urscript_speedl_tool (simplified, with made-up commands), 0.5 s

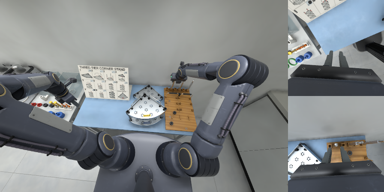R 265 614 557, 3 91 42, 100 0 -8, 28. L -447 553 303, 0 100 0, 82 0 -57, 20. Base. Camera 785, 0 84 55, 100 0 0

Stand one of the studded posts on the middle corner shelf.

right: speedl(in_tool([0.003, 0.003, 0.081, 0.00, 0.00, 0.00]), a=5)
right: rq_move(189)
left: speedl(in_tool([0.000, -0.001, 0.000, 0.00, 0.00, 0.00]), a=5)
left: rq_move(210)
set_base([0.000, 0.000, 0.000])
